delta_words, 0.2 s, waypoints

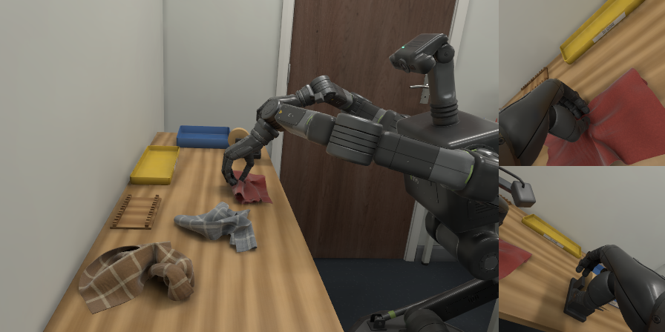R 77 298 1328, -42 91 -1, -91 -42 -1, 30, tips 15 24 124, 24 69 125, 6 70 125, -10 40 66, -21 39 59. L -13 404 1087, 0 100 0, 100 0 6, 4, tips 15 -35 122, 22 -54 125, 3 -54 125, -13 -60 122, -28 -67 110. Base. Camera 1231, 2 32 95, 100 -6 0

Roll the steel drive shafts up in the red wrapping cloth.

R right 0 close 1t500499500i500501500m500500500r500500500l500500500 L right 2 tipaway 0 open 40t500518503i499477499m501479501r500484500l500489500 B500500500
